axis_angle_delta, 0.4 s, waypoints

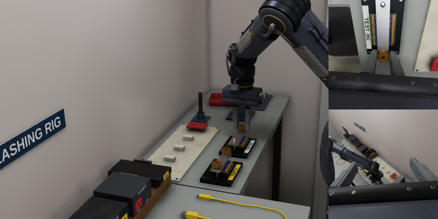R 326 -115 583, 59 70 -41, 77 -64 1, 110. L 406 101 53, 0 0 -100, 100 -9 0, 25. Camera 69 1428 619, 38 -86 -35, -92 -39 -5

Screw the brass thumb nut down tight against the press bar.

right position: 0.0 0.0 0.0; rotation: 0.13 -0.24 0.96 0.6
left position: -0.1 -0.1 0.0; rotation: 0.00 0.01 -1.00 54.2; gripper: 1.7
